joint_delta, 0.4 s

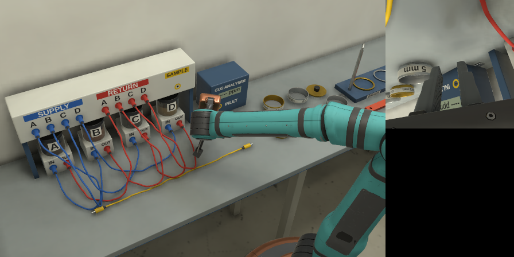R joints -38 -14 129 -48 58 94, 515 178 72, 58 -35 -74, 52 85 0, 21. Camera -466 633 1056, 69 -27 -67, -36 -93 1

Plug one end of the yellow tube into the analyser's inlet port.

R520510477574612590500
